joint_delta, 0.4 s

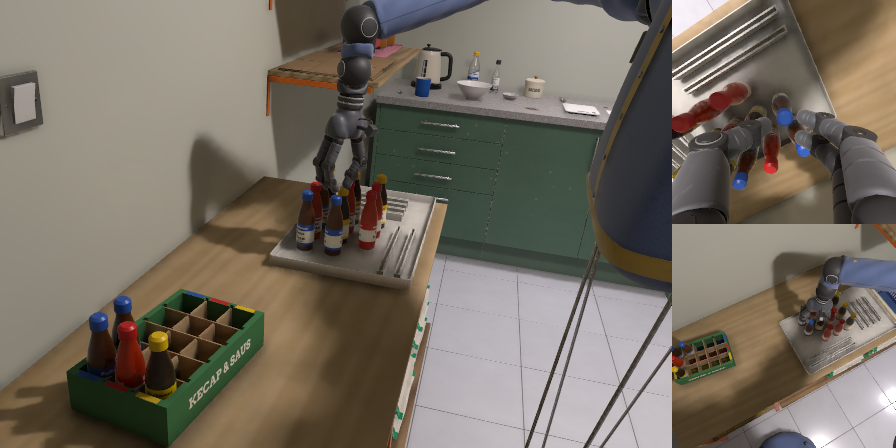R joints 98 62 -116 109 -66 -2 75, 679 -428 193, 4 8 -100, 48 87 9, 31, tips 0 -27 177, 15 26 178, -15 26 178. Torso joints 919. Base. Camera 288 879 663, 26 -88 -39, -95 -31 7

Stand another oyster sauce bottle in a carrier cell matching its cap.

R483496499491512491494493t500505500i500497500m500497500 B500500500
